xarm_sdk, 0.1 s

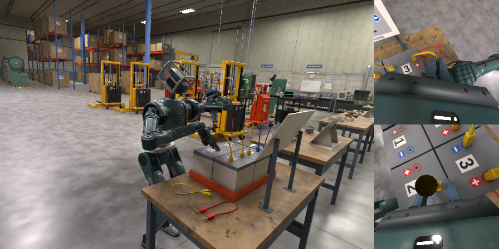R 450 -67 246, 29 63 -72, 91 -42 0, 42. L 463 -148 439, 47 -54 -70, -76 -64 -2, 6. Base. Camera 981 -1222 665, -54 81 -22, 82 56 7
right.set_servo_cartesian([449.7, -67.3, 245.9, -179.8, -43.9, 64.8])
right.set_gripper_position(326)
left.set_servo_cartesian([463.0, -148.0, 439.2, -178.3, -45.4, -51.1])
left.set_gripper_position(45)
base.move(0.0, 0.0, 0.0)

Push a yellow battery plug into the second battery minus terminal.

right.set_servo_cartesian([451.1, -66.4, 246.7, -179.8, -44.0, 64.8])
left.set_servo_cartesian([462.3, -148.2, 440.0, -178.4, -45.5, -51.2])
left.set_gripper_position(1)
